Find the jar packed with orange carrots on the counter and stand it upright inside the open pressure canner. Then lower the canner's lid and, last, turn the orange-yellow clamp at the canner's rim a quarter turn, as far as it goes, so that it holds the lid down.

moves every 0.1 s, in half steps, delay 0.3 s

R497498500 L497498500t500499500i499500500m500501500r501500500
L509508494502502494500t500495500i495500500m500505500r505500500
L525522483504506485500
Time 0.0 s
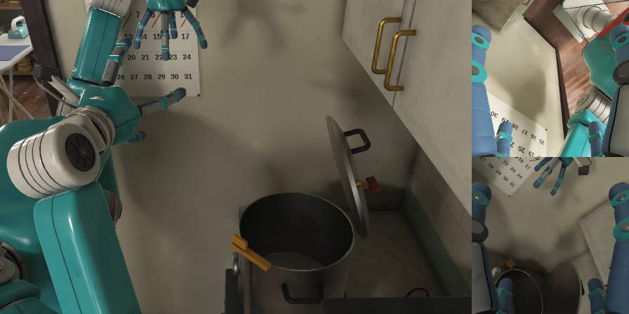C533 R459567393517507598598495483126t500427623i572500623m500572623r428500623e465625307 L463575475501600500501500400126t500573623i573500623m500427623r427500623e420558522

L544538478507508478500t500495500i495500500m500505500r505500500
L562552477511508471500t500496500i496500500m500504500r504500500
L574562485514506468500i495500500m500505500r505500500
L580564497515502466500t500497500e512504497
L580562512517494468500i500500499m500500499r500500499
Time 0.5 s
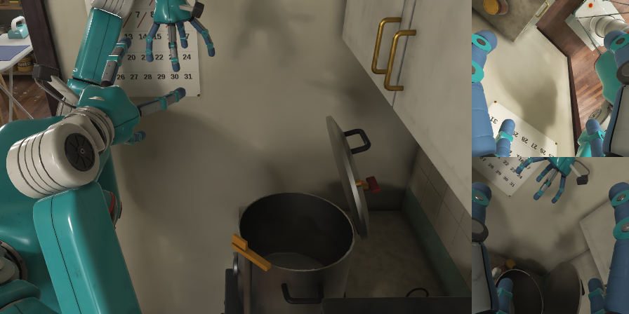C533 R459567393517507598599495483126t500427623i572500623m500572623r428500623e465625307 L470582472513599504497504400121t500567623i567500623m500433623r433500623e422558521

L578560526520488470500t500489502i483500502m500517502r517500502
L576558539520484473500t500499500i499500500m500501500r501500500e529514504
L575554550519480474500t500490501i482500501m500518501r518500501e535518506
L570552560517476478500t500504499i507500499m500493499r493500499
L565554561516472479500
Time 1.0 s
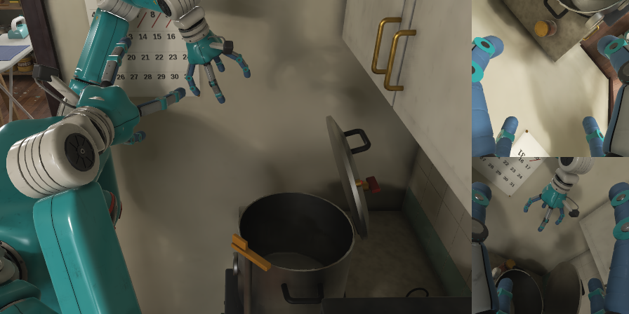C533 R459567393517507598599495483126t500427623i572500623m500572623r428500623e465625307 L492599474539590521504521402104t500559624i558500624m500442624r442500624e426559520

L560560557512470481500
L557566555508470483500t500503499
L553574552502472484500i502500499m500498499
L550582547498472483500
L543588542492470484500
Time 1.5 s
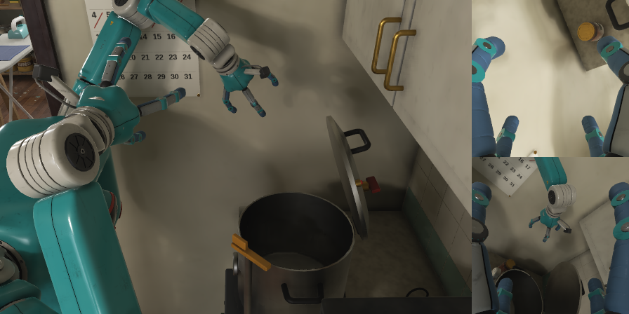C533 R459567393517507598598495483126t500427623i572500623m500572623r428500623e465625307 L511614490547577543532530410110t500562624i561500624m500439624r439500624e436564520

L539590539486472485500
L535594533484472485500e545552516
L532596531481472486500
L527598527478474486500
L525598523476476485500
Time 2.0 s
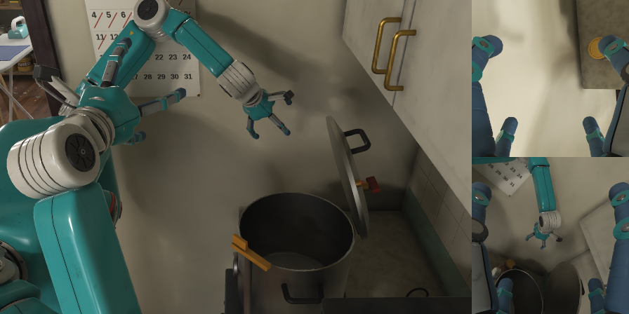C533 R459567393517507598598495483126t500427623i572500623m500572623r428500623e465625307 L524641502545574550561516422112t500563623i562500623m500438623r438500624e450576521

L522600521475476487500
L522600521474476488500
L522600521472476487500
L522602521474476485500e526558512
L520598520475476487500e524558508
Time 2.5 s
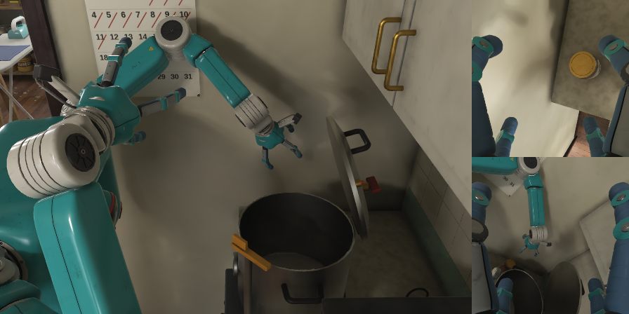C533 R459567393517507598598495483126t500427623i572500623m500572623r428500623e465625307 L531666508543579544577495436112t500563623i562500623m500438623r438500624e458587525

L517600518475476487500e524564508
L512594514476476489500
L507588510477478490500
L504570505480482493500
L502548501486486495500
